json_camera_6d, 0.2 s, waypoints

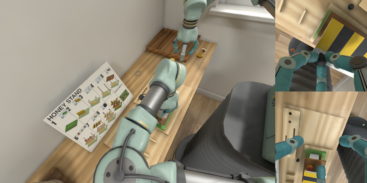R 241 -201 674, 10 59 80, 65 57 -50, 69, tips 0 -42 147, 37 22 146, -37 21 147. L 118 87 565, 10 59 80, -49 -67 55, 13, tips 0 15 146, 12 -6 146, -13 -7 146. Base. Camera 728, -10 -59 -80
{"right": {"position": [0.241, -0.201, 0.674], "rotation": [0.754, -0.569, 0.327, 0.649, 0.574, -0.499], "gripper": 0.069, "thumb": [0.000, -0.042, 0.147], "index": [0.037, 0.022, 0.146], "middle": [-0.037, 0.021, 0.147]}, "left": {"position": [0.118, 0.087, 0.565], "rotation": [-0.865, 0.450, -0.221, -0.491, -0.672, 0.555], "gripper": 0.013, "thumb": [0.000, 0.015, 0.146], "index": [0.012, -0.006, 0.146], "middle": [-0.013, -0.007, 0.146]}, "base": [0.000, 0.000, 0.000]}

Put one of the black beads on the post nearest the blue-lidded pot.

{"right": {"position": [0.241, -0.201, 0.674], "rotation": [0.754, -0.569, 0.328, 0.649, 0.574, -0.499], "gripper": 0.070, "thumb": [0.000, -0.043, 0.147], "index": [0.038, 0.022, 0.146], "middle": [-0.037, 0.021, 0.147]}, "left": {"position": [0.118, 0.090, 0.569], "rotation": [-0.866, 0.449, -0.221, -0.491, -0.672, 0.554], "gripper": 0.000, "thumb": [0.000, 0.006, 0.141], "index": [-0.001, 0.000, 0.139], "middle": [-0.001, 0.001, 0.139]}, "base": [0.000, 0.000, 0.000]}
